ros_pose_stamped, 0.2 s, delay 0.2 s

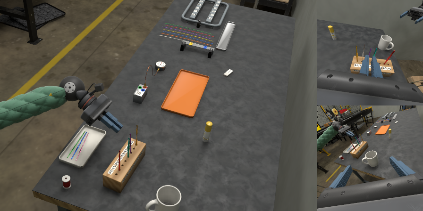R 624 -7 211, 8 92 -38, 99 -10 -5, 110. L 527 442 167, 63 -64 -43, -72 -69 -2, 8. Camera 318 -435 1068, 28 70 -66, 95 -30 8
right_pose: {position: {x: 0.6243, y: -0.0073, z: 0.2109}, orientation: {x: -0.627, y: -0.543, z: -0.400, w: 0.390}}
right_gripper: {position: 0.1100}
left_pose: {position: {x: 0.5267, y: 0.4417, z: 0.1668}, orientation: {x: 0.776, y: -0.338, z: 0.493, w: 0.200}}
left_gripper: {position: 0.0084}

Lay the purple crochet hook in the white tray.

right_pose: {position: {x: 0.6245, y: -0.0071, z: 0.2108}, orientation: {x: -0.626, y: -0.544, z: -0.400, w: 0.390}}
left_pose: {position: {x: 0.5320, y: 0.4377, z: 0.1635}, orientation: {x: 0.776, y: -0.338, z: 0.495, w: 0.199}}
left_gripper: {position: 0.0092}
